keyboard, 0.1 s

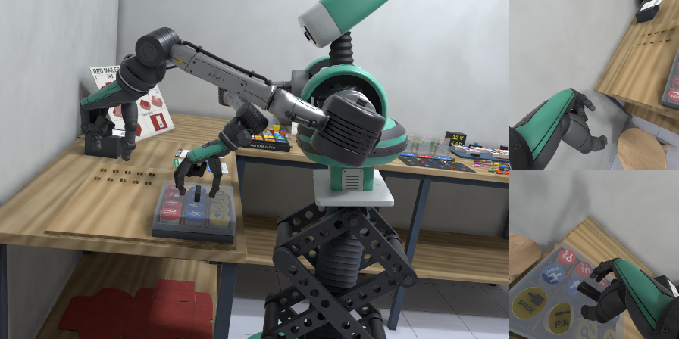R -88 413 1163, -4 100 0, -100 -4 -7, 56, tips 15 11 124, 24 82 126, 6 82 126, -10 41 65, -22 40 58. L -230 252 883, -1 100 0, 86 1 -51, 36, tips 15 -11 124, 15 -82 126, 7 -43 74, -9 -40 66, -21 -39 59. Camera 1298, 4 28 96, 99 -13 0

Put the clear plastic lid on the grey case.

R> r12 x1 ring 0 -1 1
